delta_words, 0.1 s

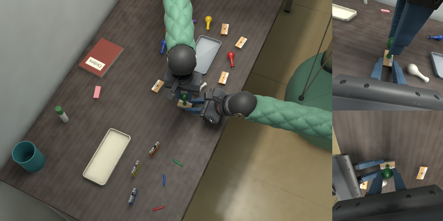R -28 1168 662, 0 100 0, -97 0 23, 27. L -6 1223 652, -78 55 31, 37 0 93, 24. Camera 2022, -7 88 46, 100 8 0

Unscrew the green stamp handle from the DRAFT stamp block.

R right 0 tipaway 0 open 15 L right 0 tipaway 0 close 23
